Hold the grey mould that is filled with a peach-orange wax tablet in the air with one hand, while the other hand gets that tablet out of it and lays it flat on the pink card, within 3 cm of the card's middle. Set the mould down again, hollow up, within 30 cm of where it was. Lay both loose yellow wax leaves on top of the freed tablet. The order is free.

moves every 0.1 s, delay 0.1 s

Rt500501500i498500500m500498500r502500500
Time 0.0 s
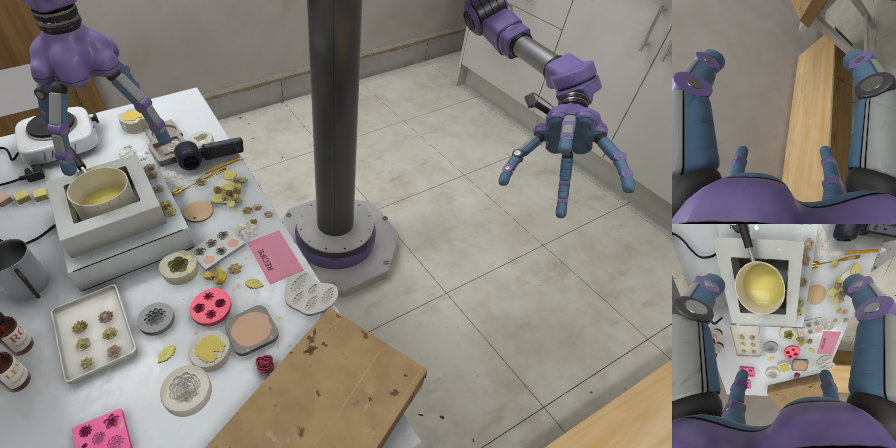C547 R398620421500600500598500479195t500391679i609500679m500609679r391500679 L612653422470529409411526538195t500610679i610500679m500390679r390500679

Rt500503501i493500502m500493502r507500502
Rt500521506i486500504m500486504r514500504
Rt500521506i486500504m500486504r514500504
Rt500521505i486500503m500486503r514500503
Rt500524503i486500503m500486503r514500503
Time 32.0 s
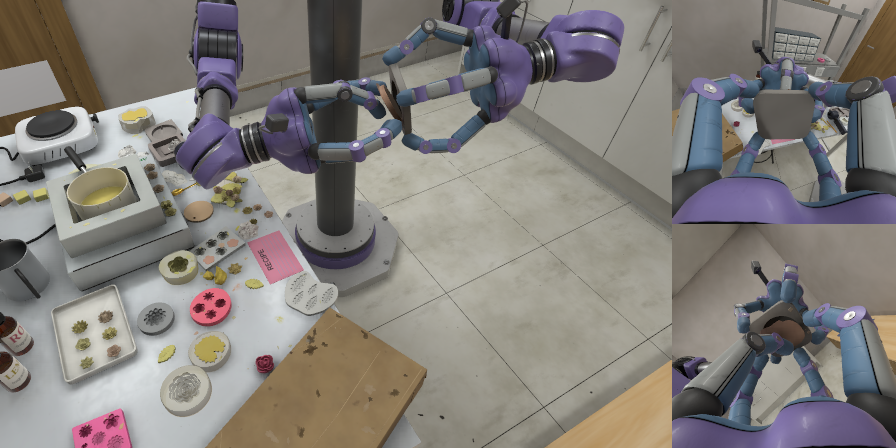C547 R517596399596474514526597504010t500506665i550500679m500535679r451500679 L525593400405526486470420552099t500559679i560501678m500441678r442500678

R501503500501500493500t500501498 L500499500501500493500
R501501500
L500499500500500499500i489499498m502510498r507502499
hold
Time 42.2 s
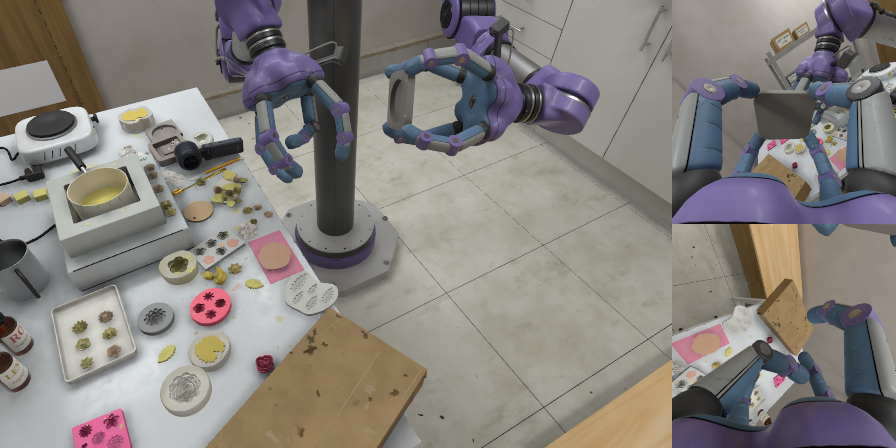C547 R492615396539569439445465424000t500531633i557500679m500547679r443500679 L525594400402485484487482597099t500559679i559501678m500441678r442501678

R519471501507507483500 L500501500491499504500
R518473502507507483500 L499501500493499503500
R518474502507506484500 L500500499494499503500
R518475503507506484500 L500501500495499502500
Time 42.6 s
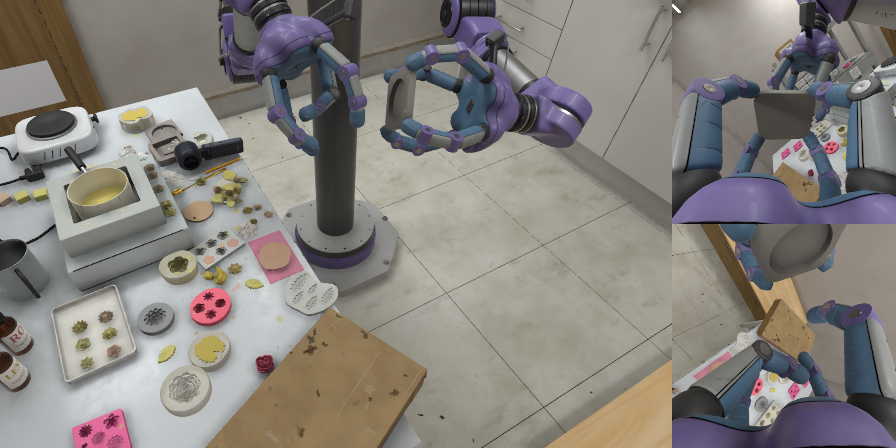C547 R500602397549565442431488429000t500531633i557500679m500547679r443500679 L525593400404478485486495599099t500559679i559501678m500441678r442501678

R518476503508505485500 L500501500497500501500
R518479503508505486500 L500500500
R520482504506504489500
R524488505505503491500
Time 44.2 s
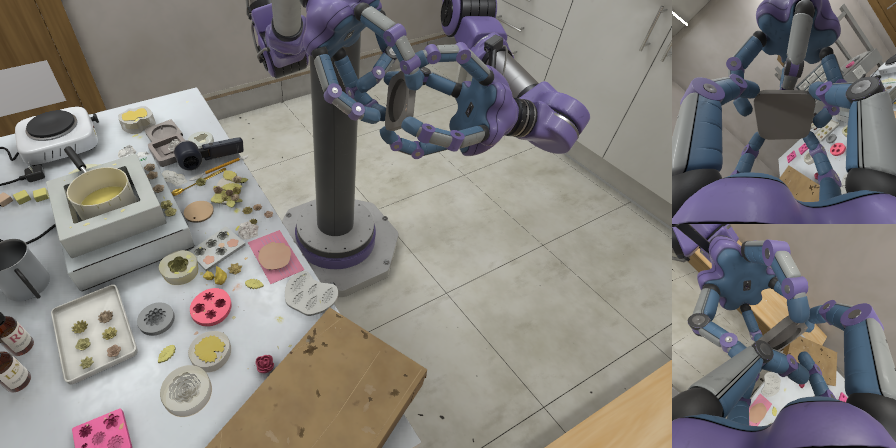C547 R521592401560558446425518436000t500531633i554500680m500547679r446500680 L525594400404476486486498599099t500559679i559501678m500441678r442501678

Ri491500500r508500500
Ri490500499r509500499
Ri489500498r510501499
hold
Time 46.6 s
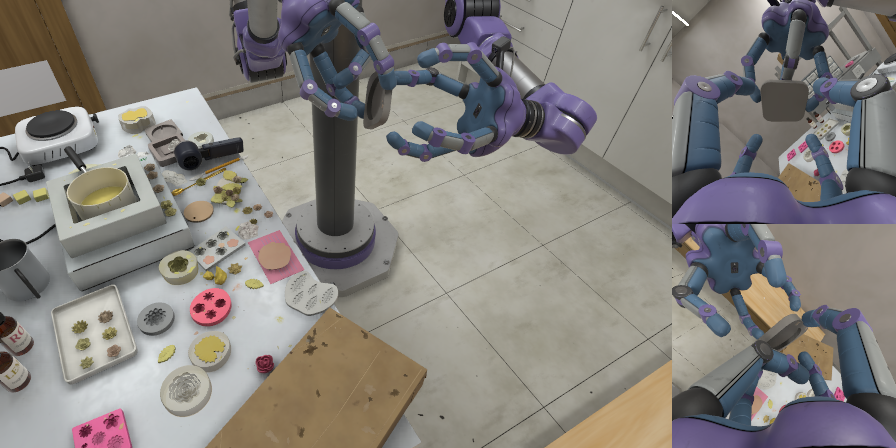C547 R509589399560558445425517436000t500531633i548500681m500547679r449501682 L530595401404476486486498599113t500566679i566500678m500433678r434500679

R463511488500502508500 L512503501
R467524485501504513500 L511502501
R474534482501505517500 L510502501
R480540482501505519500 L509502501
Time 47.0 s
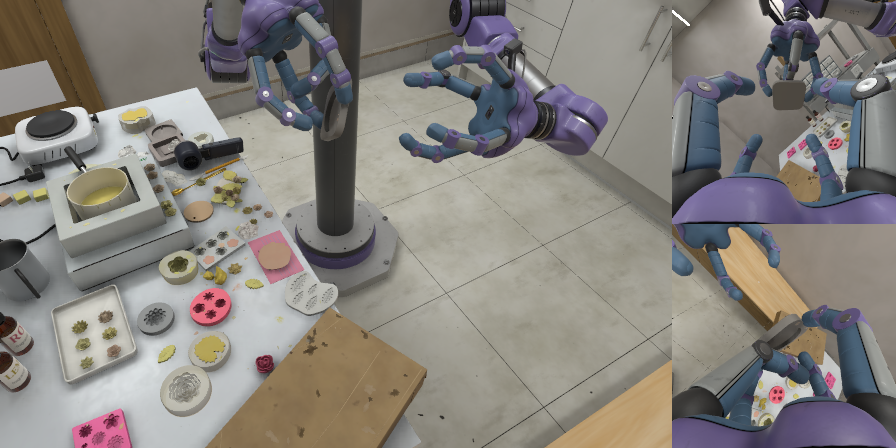C547 R495596393549566444421507439000t500531633i548500681m500547679r449501682 L535596402404476486486498599113t500566679i566500678m500433678r434500679

R483542483501505519500 L506502501
R486542484501506519500 L503501501
R486542485501506520500
R486542485501506520500
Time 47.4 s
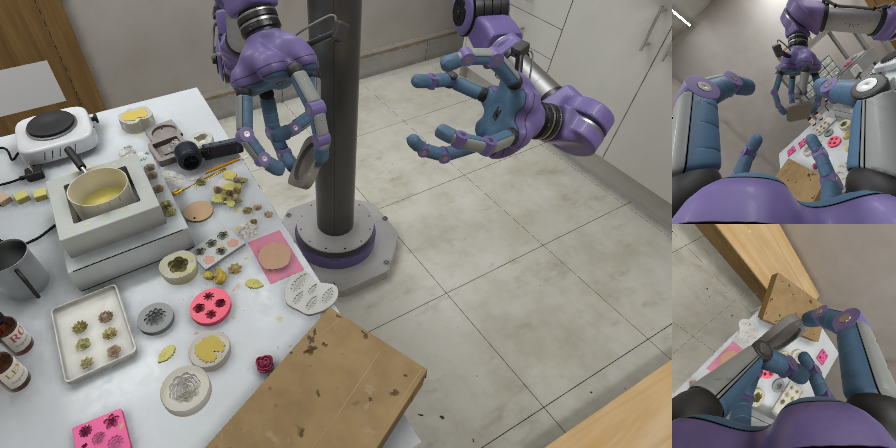C547 R486613386526577442418486445000t500531633i548500681m500547679r449501682 L537597402404476486486498599113t500566679i566500678m500433678r434500679

R486543485501505519500
R487543485501505519500
R487542485501505520500
R487542485501505520500
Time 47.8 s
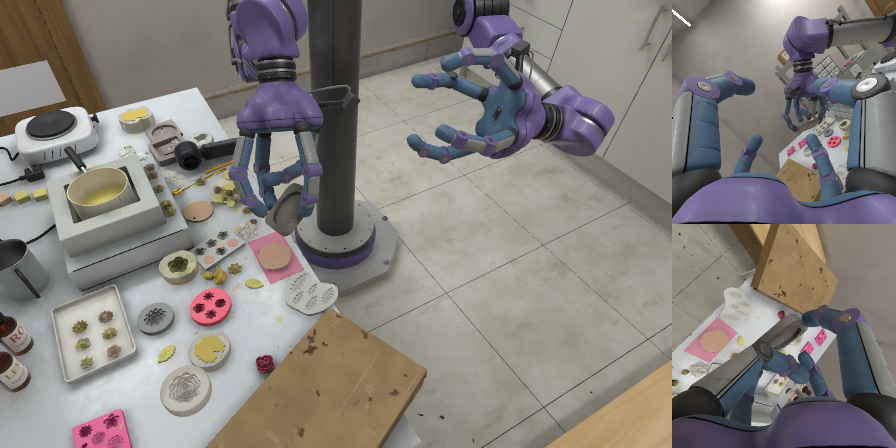C547 R479631379500582443421465450000t500531633i548500681m500547679r449501682 L537597402404476486486498599113t500566679i566500678m500433678r434500679

R487542485501505520500
R487542484500505519500
R487542484500505519500
R487543485501505520500
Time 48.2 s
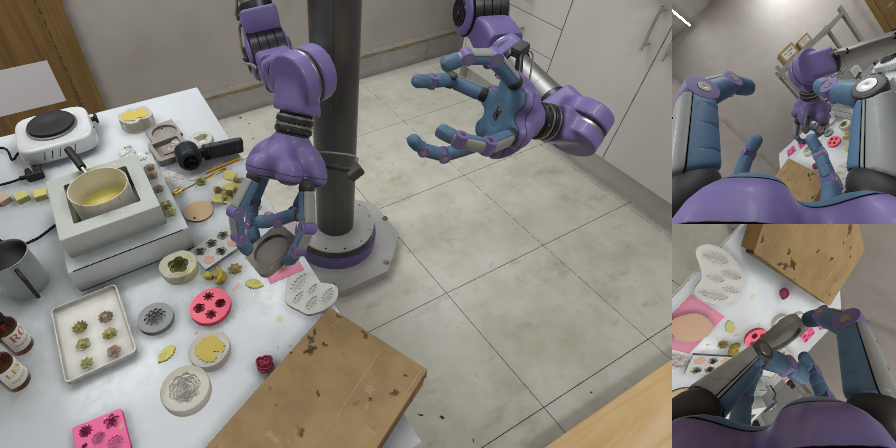C547 R472649372474579445430445454000t500531633i548500681m500547679r449501682 L537597402404476486486498599113t500566679i566500678m500433678r434500679

R488543485501505519500
R490541486500503518500
R491539488500502517500
R494537491500501513500
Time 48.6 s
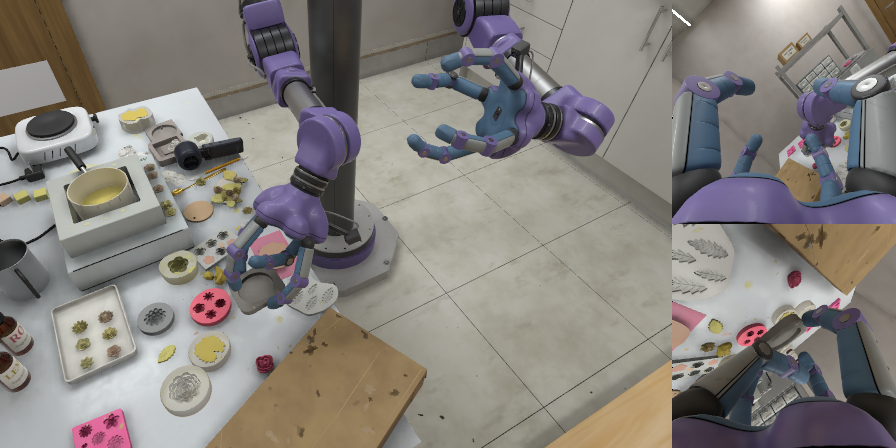C547 R466666366450570449444429457000t500531633i548500681m500547679r449501682 L537597402404476486486498599113t500566679i566500678m500433678r434500679

R497535494499501508500
R499532497499500504500
R501527499
R502521500
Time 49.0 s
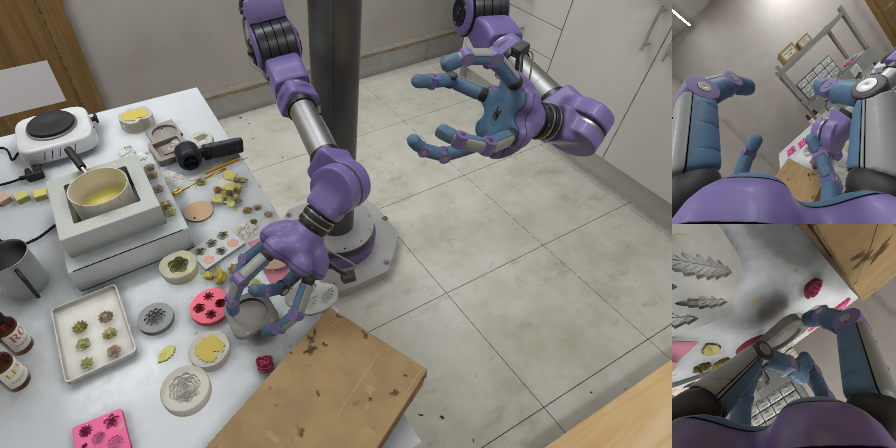C547 R463680364442564450451423459000t500531633i548500681m500547679r449501682 L537597402404476486486498599113t500566679i566500678m500433678r434500679

R502516501
R501509501
hold
hold
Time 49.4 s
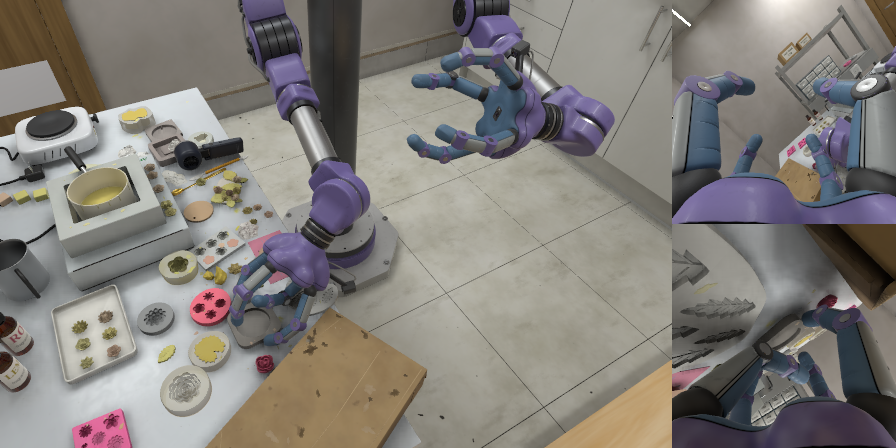C547 R464686364442564449452423458000t500531633i548500681m500547679r449501682 L537597402404476486486498599113t500566679i566500678m500433678r434500679

Ri509500500r493500500
Ri508500500r491500500
Ri508500500
R500501500i506500499r495500499
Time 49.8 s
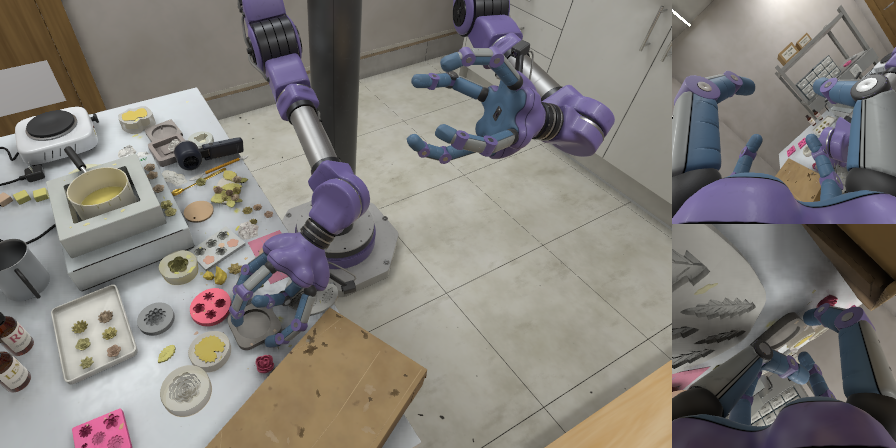C547 R464686364442564449451423458000t500531633i554499681m500547679r443501682 L537597402404476486486498599113t500566679i566500678m500433678r434500679

Ri503500499r500500498
Ri501500499
Ri500500499r502499499
Rr501499499
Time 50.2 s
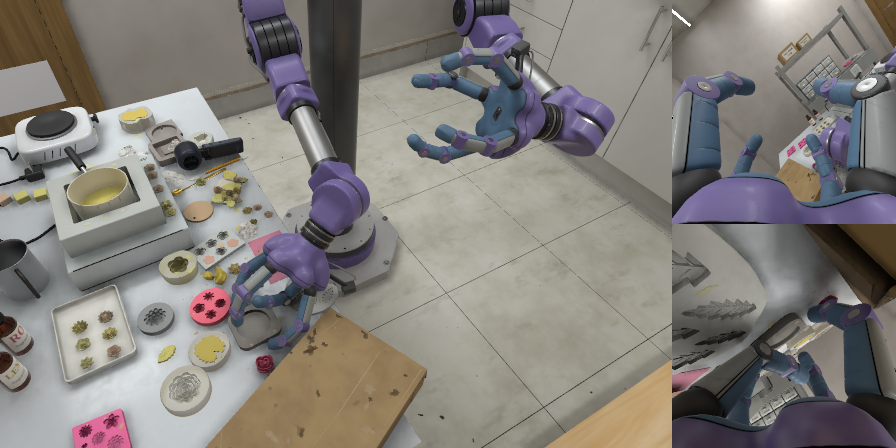C547 R464686364442564449451423458000t500531633i557500679m500547679r442500680 L537597402404476486486498599113t500566679i566500678m500433678r434500679

hold
hold
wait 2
R500492500
R500482500
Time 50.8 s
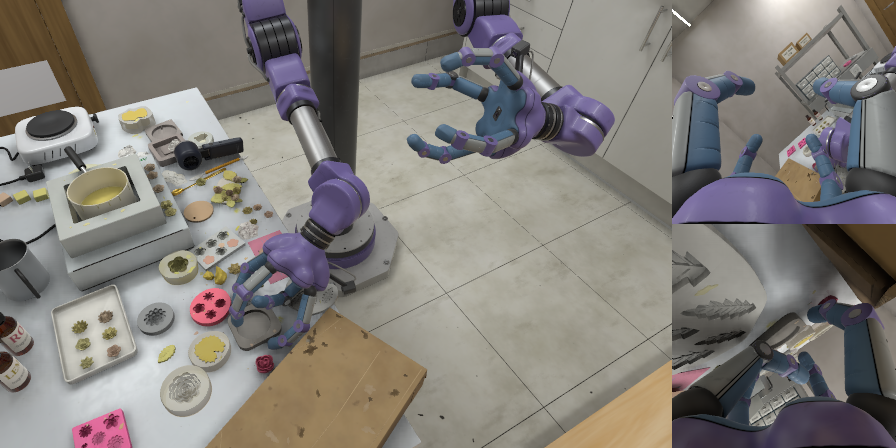C547 R464686364442564449451423458000t500531633i557499679m500547679r443500679 L537597402404476486486498599113t500566679i566500678m500433678r434500679

R499474499501500500500
R494472497502500500500
R479480490505499497500
R463492485508498495500
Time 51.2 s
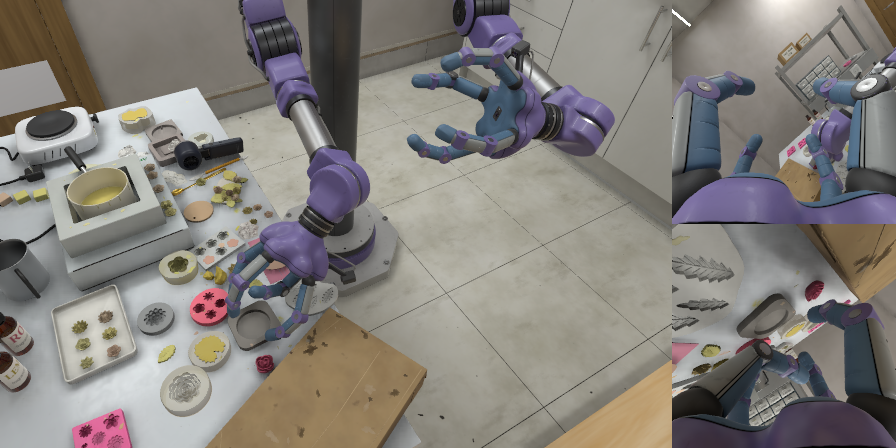C547 R462675363443565450451424456000t500531633i557499679m500547679r443500679 L537597402404476486486498599113t500566679i566500678m500433678r434500679

R453499481510498493500
R452501481510498492500
R455499482509497491500
R458497485507497491500
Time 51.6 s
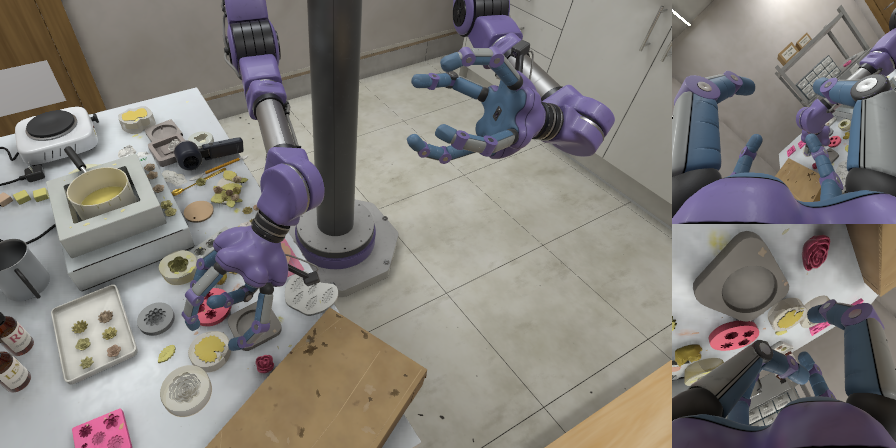C547 R444675355451577458446436445000t500531633i557499679m500547679r443500679 L537597402404476486486498599113t500566679i566500678m500433678r434500679

R463494487505498492500
R467494489504498493500
R474498492503498494500
R480503494502499495500
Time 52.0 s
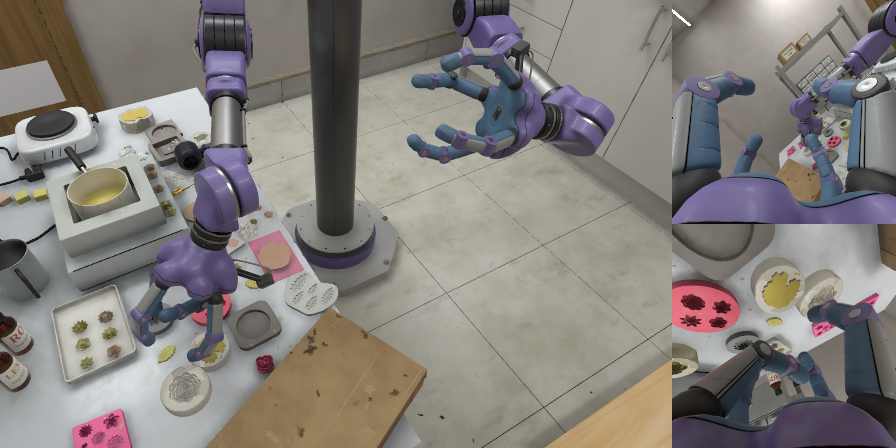C547 R429673350462585463442447439000t500531633i557500679m500547679r443500679 L537597402404476486486498599113t500566679i566500678m500433678r434500679

R489508497501499497500
R496510499
R500508500
R501503500
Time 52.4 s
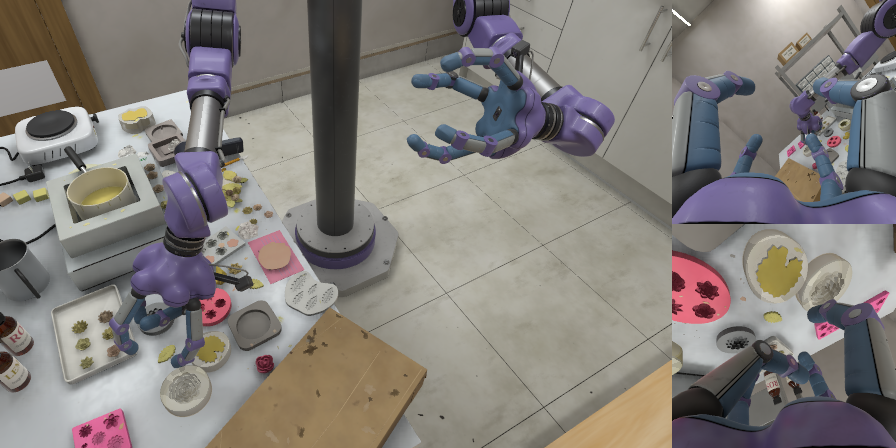C547 R425677349465587464440450437000t500531633i557499679m500547679r443500679 L537597402404476486486498599113t500566679i566500678m500433678r434500679

hold
hold
hold
Rt500503490i495500502r505500502
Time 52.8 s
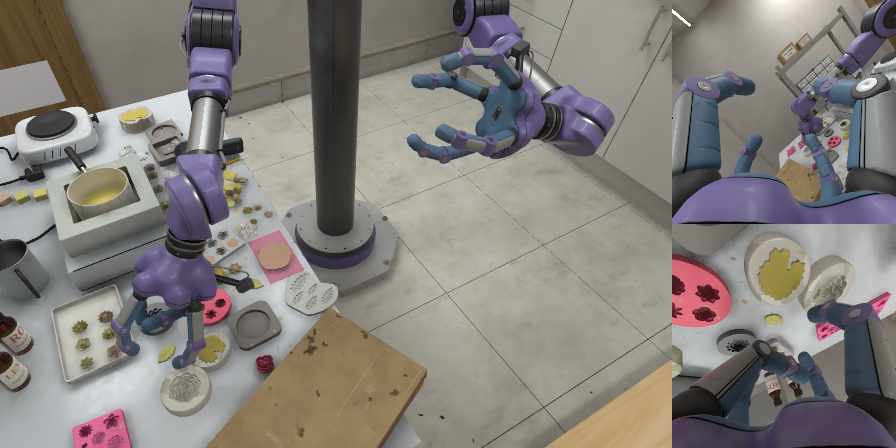C547 R425677349465586464440450437000t500531633i557500679m500547679r443500679 L537597402404476486486498599113t500566679i566500678m500433678r434500679

hold
Rt500502491i495500502r505500502
Rt500501496i495501502r505500502
Ri495501501r505500501
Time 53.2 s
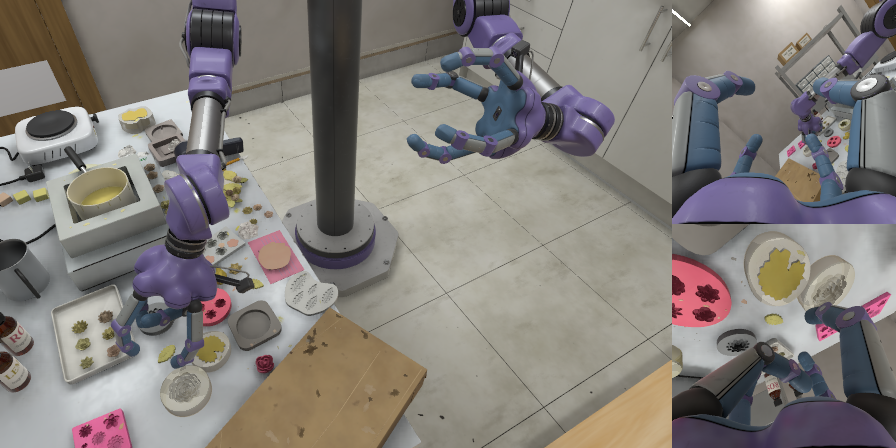C547 R425677349465586463440450437000t500534622i552500682m500547679r448500682 L537597402404476486486498599113t500566679i566500678m500433678r434500679

Ri495500502r505500502
Ri494500501r506500501
Rt500500501i494500501r506500501
Ri493500501r506500501
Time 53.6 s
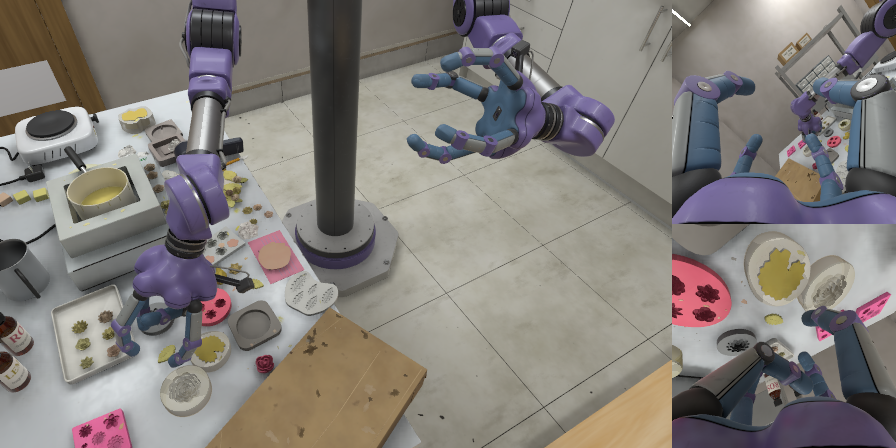C547 R425677349465586464440450437000t500534622i546500683m500547679r455500683 L537597402404476486486498599113t500566679i566500678m500433678r434500679

Rt500500499i493500500r507500500
Rt500500499i491500499r508500499
Ri490500498r509500499
Ri490500498r509500498
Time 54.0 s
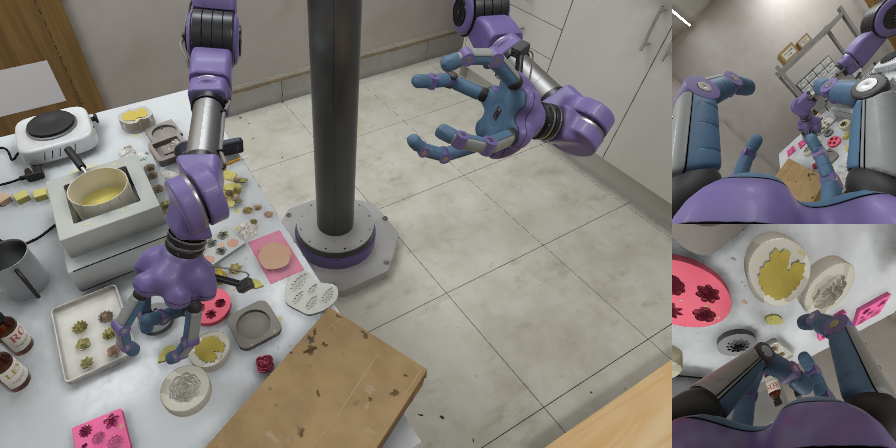C547 R425677349465586464440450437000t500535621i536500683m500547679r463500683 L537597402404476486486498599113t500566679i566500678m500433678r434500679

Ri491500498r509500498
Rt500500502i491500498r509500498
Rt500500501i491500498r509500498
Ri492500498r509500498
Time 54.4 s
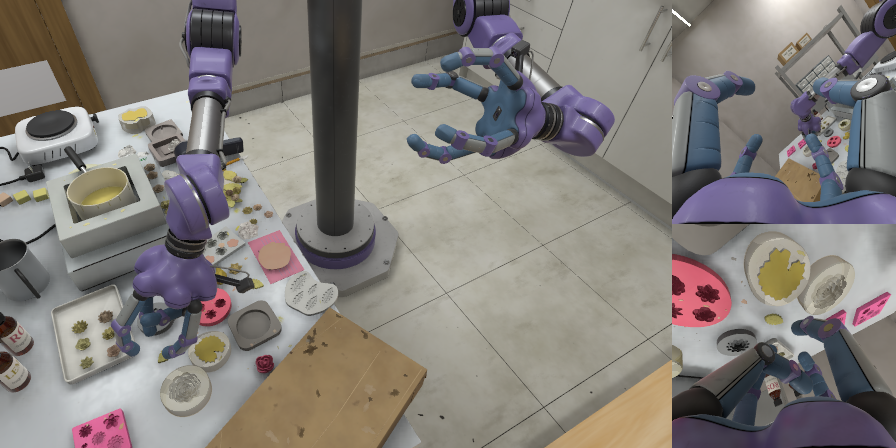C547 R425677349465586464440450437000t500535623i525500681m500547679r474500681 L537597402404476486486498599113t500566679i566500678m500433678r434500679

Rt500500499i494500498
hold
hold
hold
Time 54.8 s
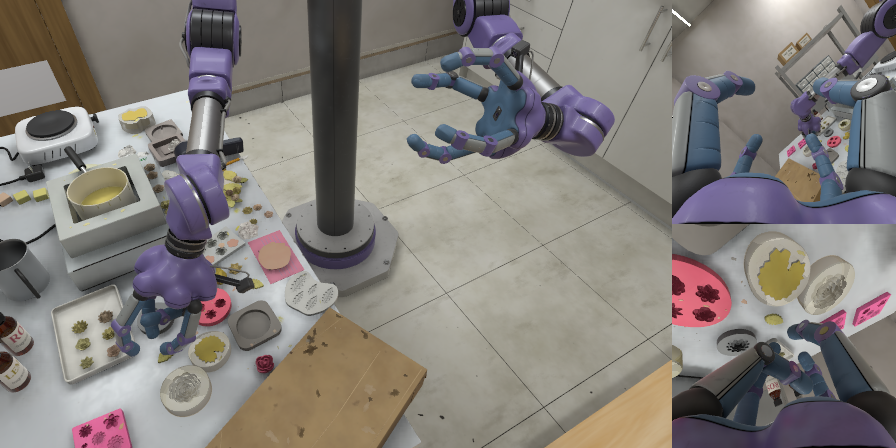C547 R425677349465586464440450437000t500535622i520500679m500547679r480500679 L537597402404476486486498599113t500566679i566500678m500433678r434500679

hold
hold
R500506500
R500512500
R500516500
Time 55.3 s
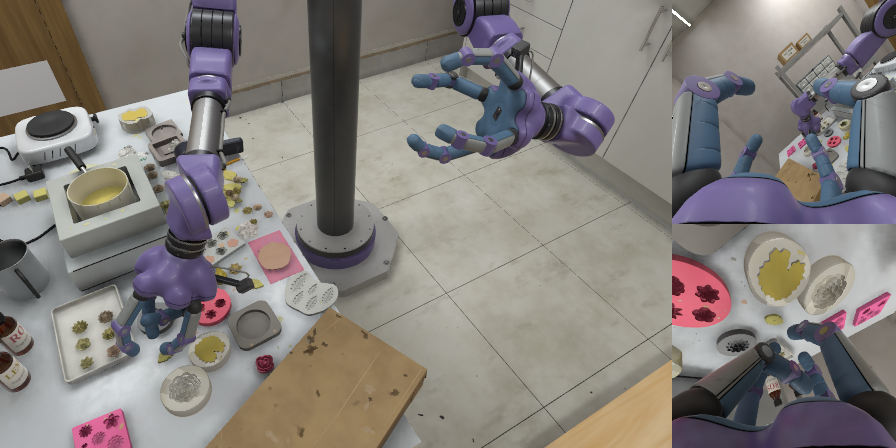C547 R425679349465586464440450437000t500535622i520500679m500547679r480500679 L537597402404476486486498599113t500566679i566500678m500433678r434500679

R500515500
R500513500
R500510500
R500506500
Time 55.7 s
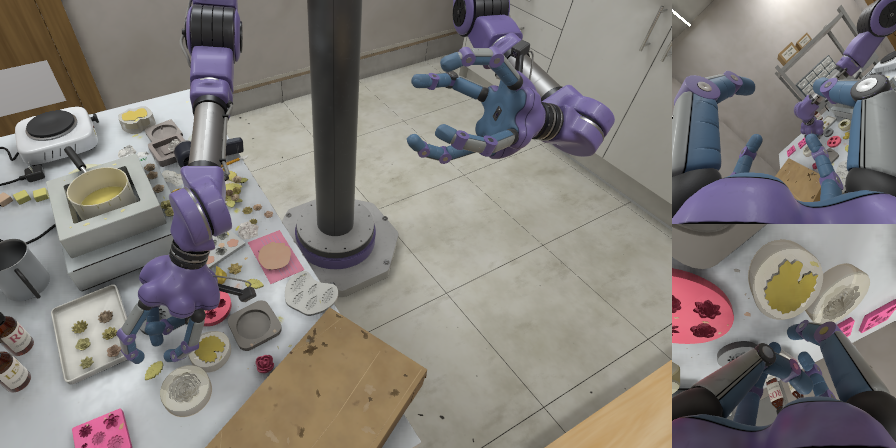C547 R425684349465586464440450437000t500535622i520500679m500547679r480500679 L537597402404476486486498599113t500566679i566500678m500433678r434500679

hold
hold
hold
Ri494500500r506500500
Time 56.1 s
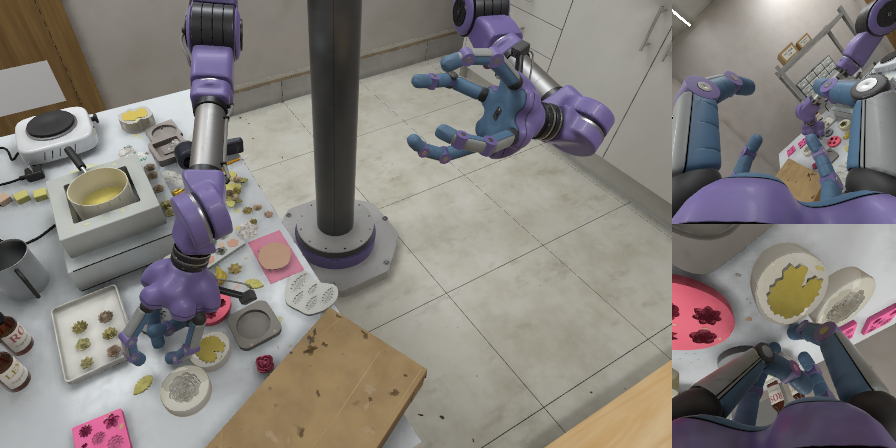C547 R425685349465586463440450437000t500535622i520500679m500547679r480500679 L537597402404476486486498599113t500566679i566500678m500433678r434500679

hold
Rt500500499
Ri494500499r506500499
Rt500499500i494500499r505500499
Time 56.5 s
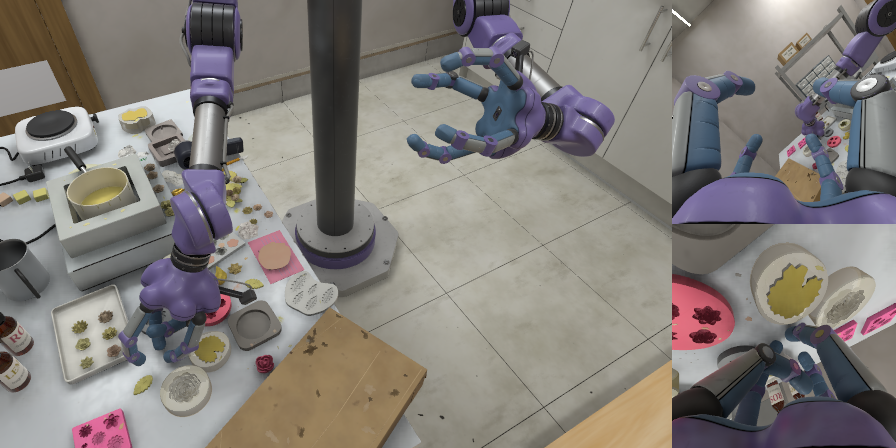C547 R425685349465586464440450437000t500535621i514500679m500547679r485500680 L537597402404476486486498599113t500566679i566500678m500433678r434500679

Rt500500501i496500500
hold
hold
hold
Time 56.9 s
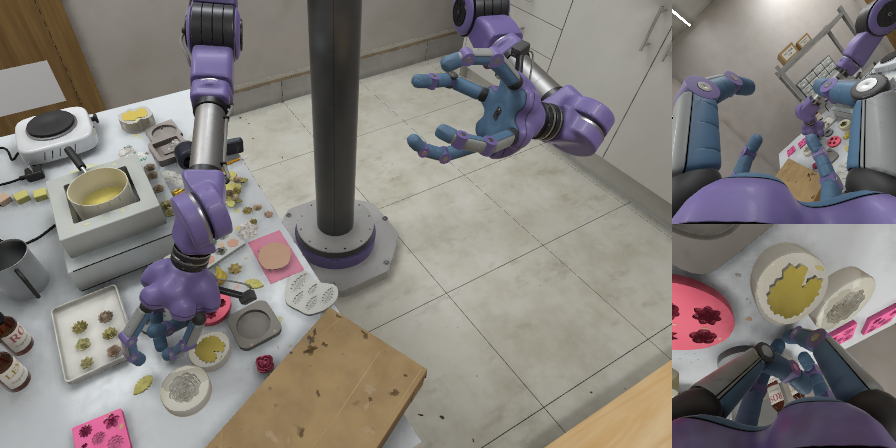C547 R425685349465586463440450437000t500534622i510500679m500547679r490500679 L537597402404476486486498599113t500566679i566500678m500433678r434500679

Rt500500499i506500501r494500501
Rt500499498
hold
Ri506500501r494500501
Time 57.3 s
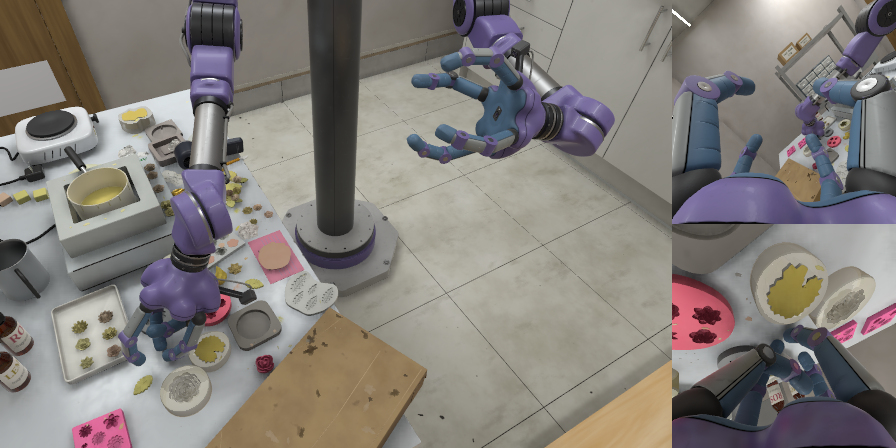C547 R425685349465586464440450437000t500534621i514500680m500547679r485500679 L537597402404476486486498599113t500566679i566500678m500433678r434500679

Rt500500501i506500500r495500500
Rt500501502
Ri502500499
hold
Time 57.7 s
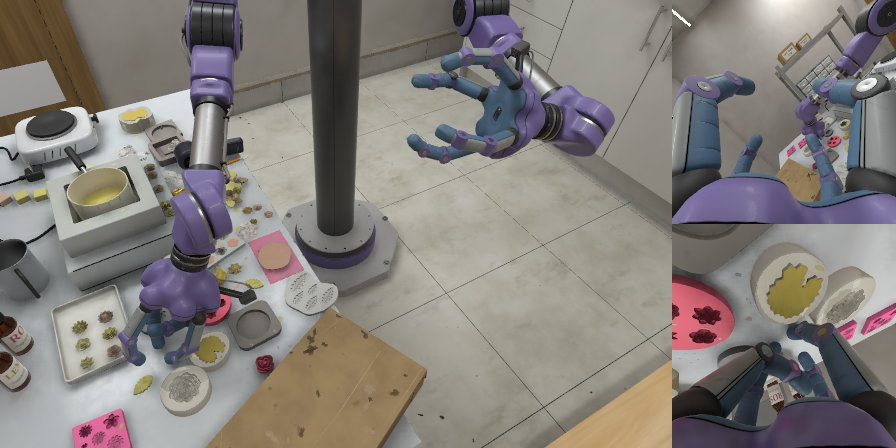C547 R425685349465586464440450437000t500534622i520500680m500547679r480500679 L537597402404476486486498599113t500566679i566500678m500433678r434500679

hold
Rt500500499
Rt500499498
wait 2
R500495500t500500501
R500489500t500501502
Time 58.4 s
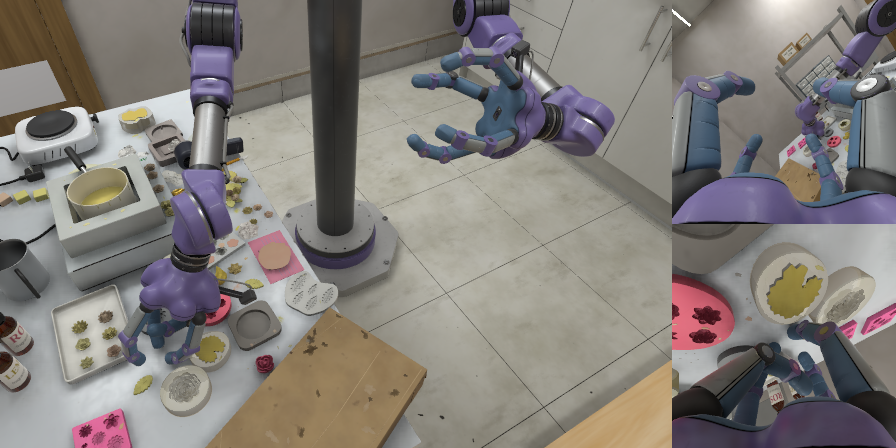C547 R425685349465586464440450437000t500534620i520500679m500547679r480500679 L537597402404476486486498599113t500566679i566500678m500433678r434500679

R500486500
R500487500
R500491500
hold
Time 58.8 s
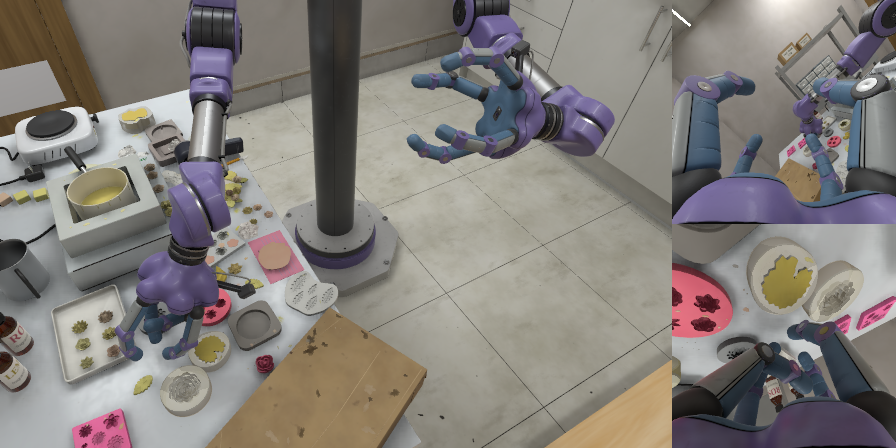C547 R425680349465586463440450438000t500535622i520500679m500547679r480500679 L537597402404476486486498599113t500566679i566500678m500433678r434500679

hold
hold
hold
R500492500
R500484499
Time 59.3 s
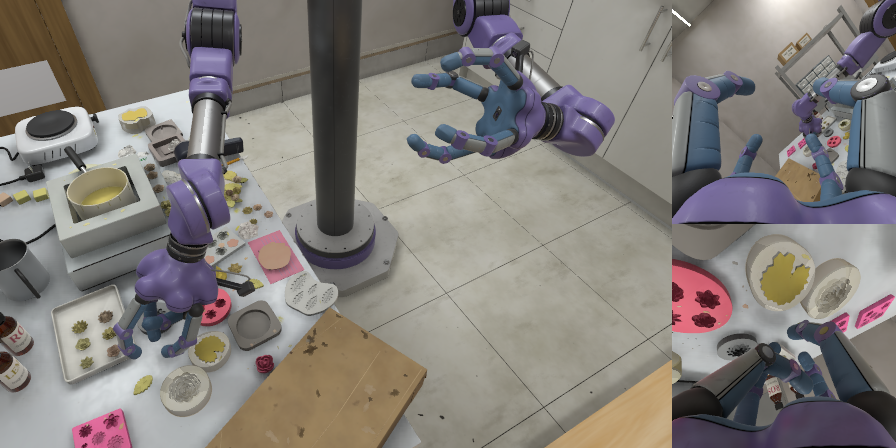C547 R425679349465586464440450437000t500535622i520500679m500547679r480500679 L537597402404476486486498599113t500566679i566500678m500433678r434500679

R499482498498497500500
R497485497497493501500
R495492496496489501500
R495497493495486502500
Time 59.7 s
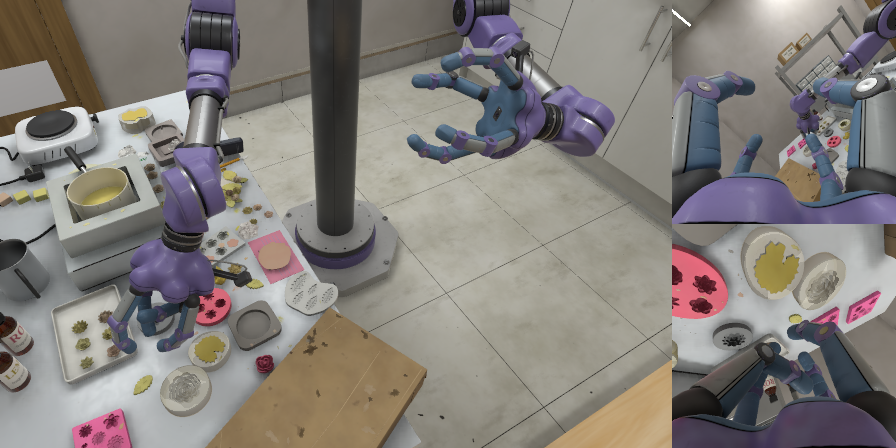C547 R425672348467585459445447435000t500535622i520500679m500547679r480500679 L537597402404476486486498599113t500566679i566500678m500433678r434500679

R495502493494485502500
R495501493493484502500
R494501493493483502500
R494501493493483502500
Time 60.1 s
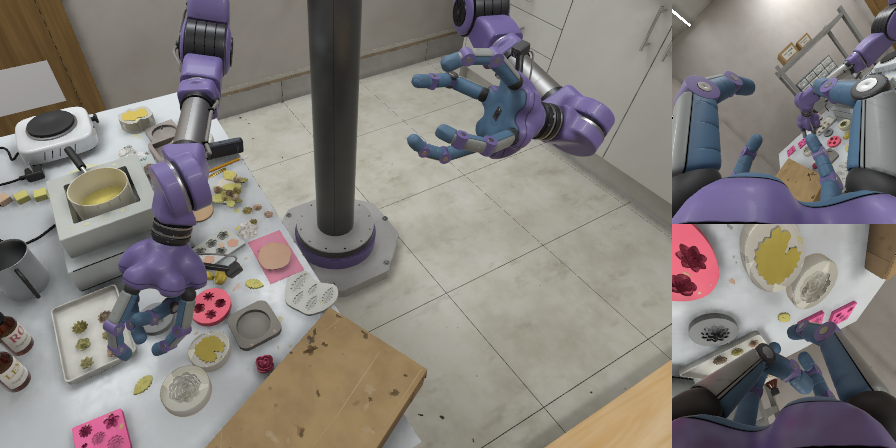C547 R423672345476580445462440429000t500535622i520500679m500547679r480500679 L537597402404476486486498599113t500566679i566500678m500433678r434500679

R495501493493484502500
R495501493493484502500
R494501493493483502500
R494500493493484502500
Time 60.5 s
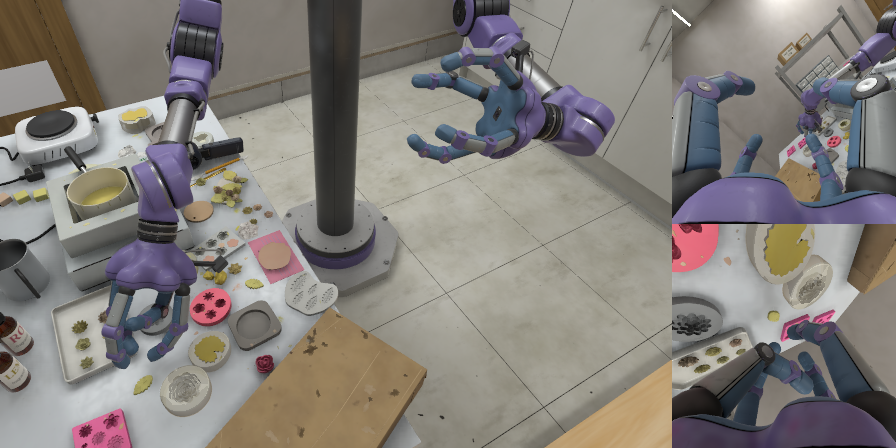C547 R421673341488574434481433429000t500535622i520500679m500547679r480500679 L537597402404476486486498599113t500566679i566500678m500433678r434500679

R494500494493485502500
R494500494494487502500
R494502495495488501500
R495504496495490501500
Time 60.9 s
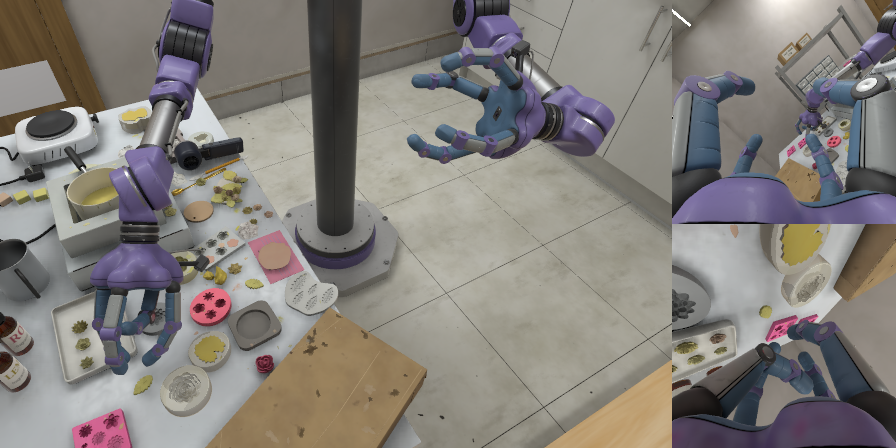C547 R419672338500567426498426433000t500535622i520500679m500547679r480500679 L537597402404476486486498599113t500566679i566500678m500433678r434500679

R496511497496493501500
R499517499
R500518499
R500515500
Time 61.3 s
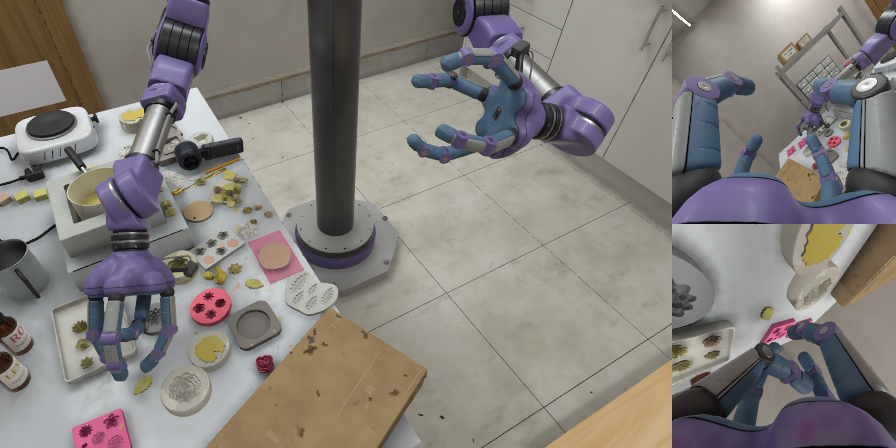C547 R418677337506564423504423436000t500535622i520500679m500547679r480500679 L537597402404476486486498599113t500566679i566500678m500433678r434500679

R500508500
hold
hold
R500504500
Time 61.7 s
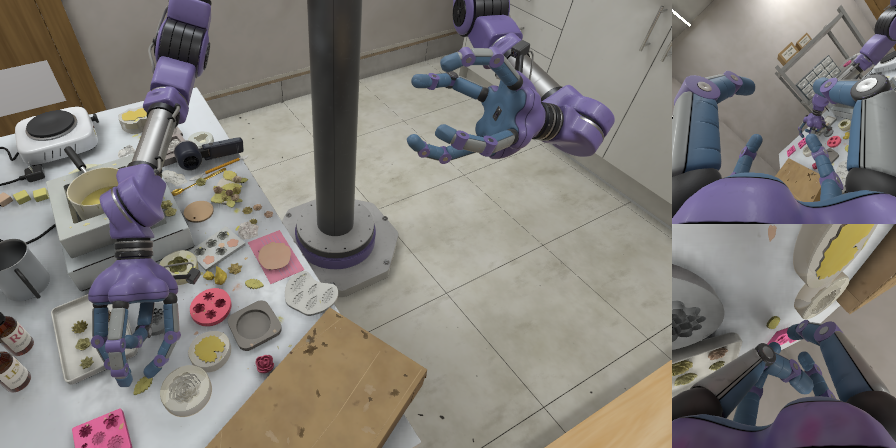C547 R418680337506564423504423436000t500535622i520500679m500547679r480500679 L537597402404476486486498599113t500566679i566500678m500433678r434500679

R500509500
R500511500
R500511500
R500509500
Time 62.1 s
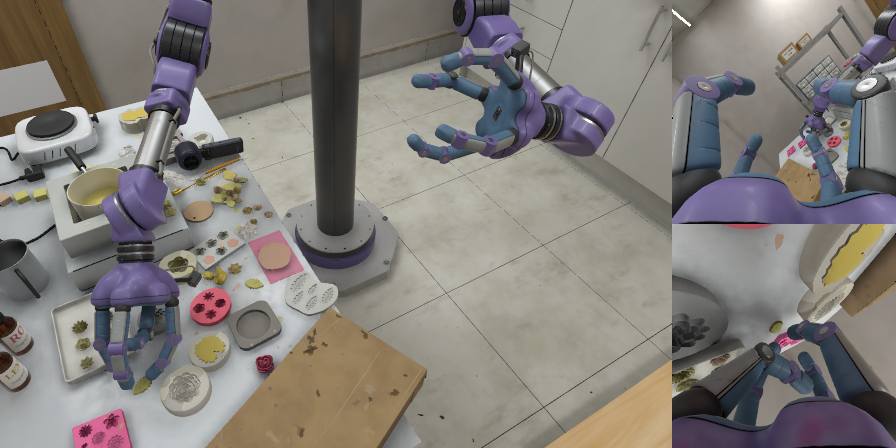C547 R418684337506564423504423436000t500535622i520500679m500547679r480500679 L537597402404476486486498599113t500566679i566500678m500433678r434500679

R500507500
R500504500
hold
hold
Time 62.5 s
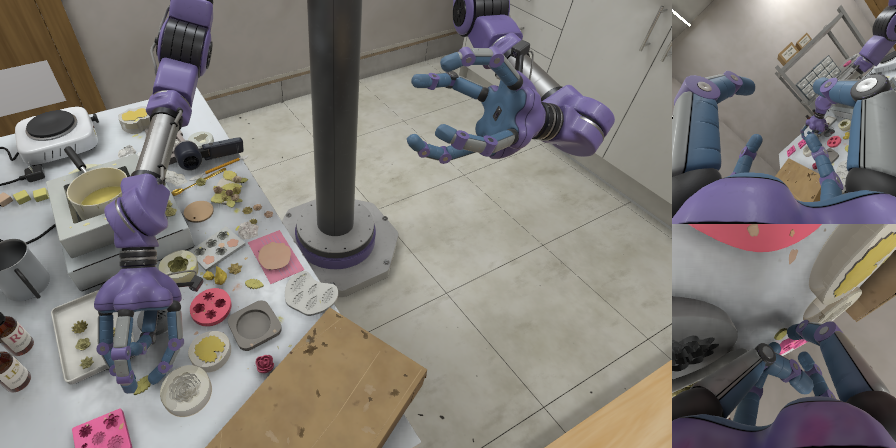C547 R418686337506564423504423436000t500535622i520500679m500547679r480500679 L537597402404476486486498599113t500566679i566500678m500433678r434500679

hold
hold
Ri494500500r506500500
R500500500500499500500
hold
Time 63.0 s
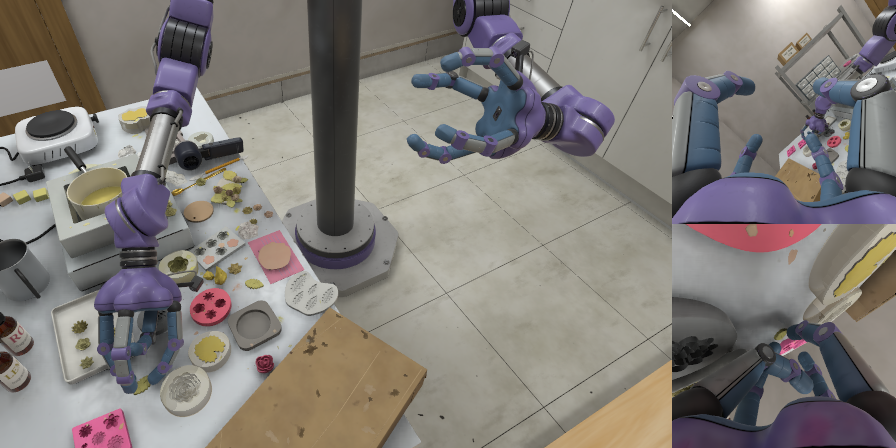C547 R418686337506564423504423436000t500535622i517500679m500547679r483500680 L537597402404476486486498599113t500566679i566500678m500433678r434500679

Ri494500499r506500499
Ri494500499r506500499
Ri496500500
Ri494500499r507500498
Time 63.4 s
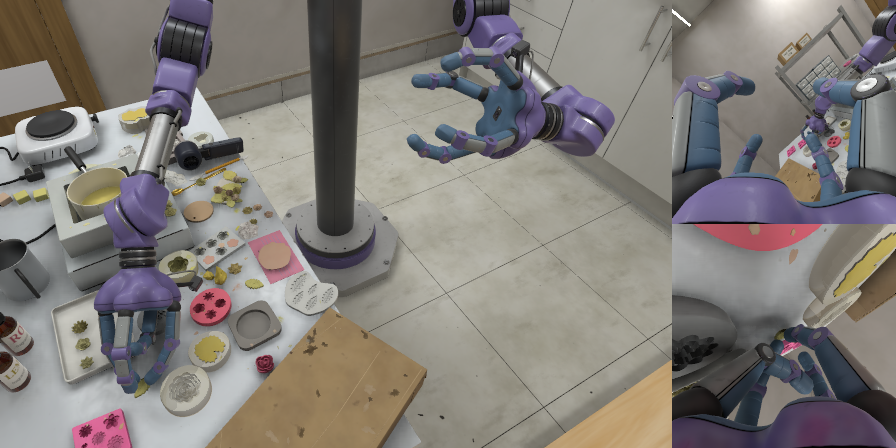C547 R418686337506564423505423436000t500535622i513500680m500547679r487500680 L537597402404476486486498599113t500566679i566500678m500433678r434500679

Rr508500497
Ri492500497r509501496
Rt500500499i490500495r511500495
Rt500499498i489499494r511500494
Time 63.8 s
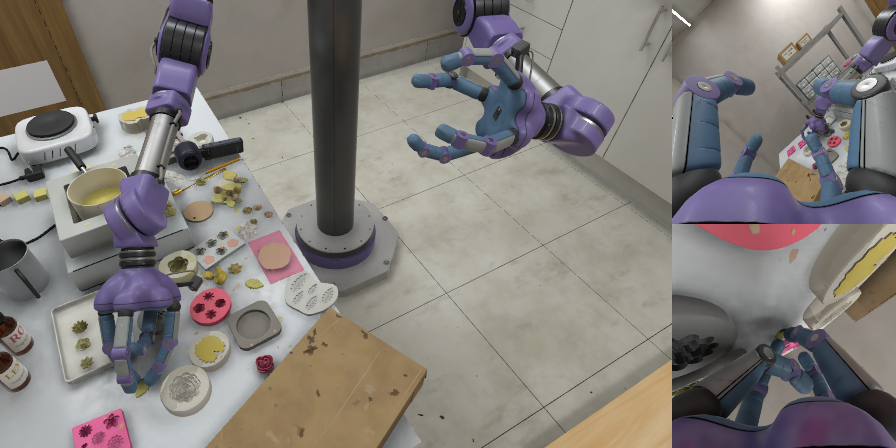C547 R418686337506564423505423436000t500535622i513500681m500547679r488501681 L537597402404476486486498599113t500566679i566500678m500433678r434500679

Rr510499495
hold
R500496500
R500488500
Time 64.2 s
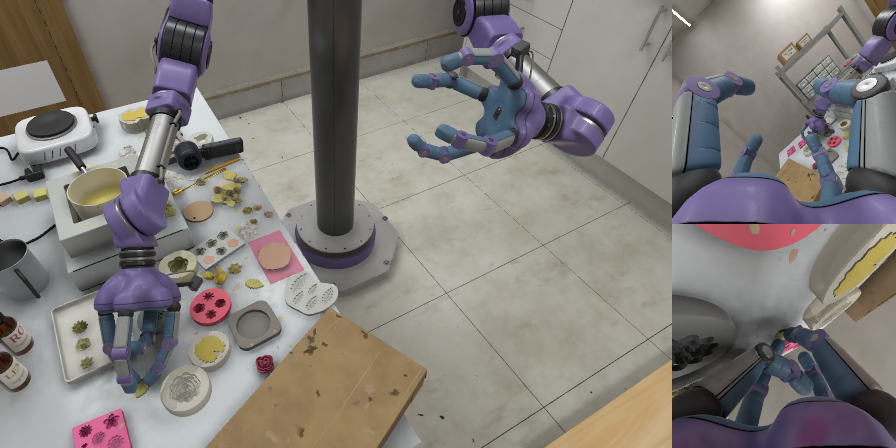C547 R418686337506564423504423436000t500534620i512499681m500547679r488501681 L537597402404476486486498599113t500566679i566500678m500433678r434500679

R500478501
R501471502
R506475511500496501500
R516485524500491501500
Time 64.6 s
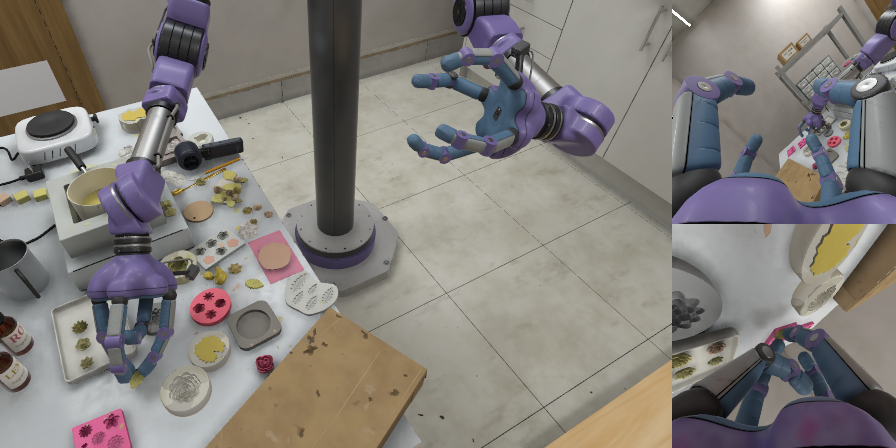C547 R419675339507564423506423436000t500534620i512499681m500547679r488501681 L537597402404476486486498599113t500566679i566500678m500433678r434500679

R523496537500487501500
R527501541500486501500
R529503543500485500500
R530503543500485500500
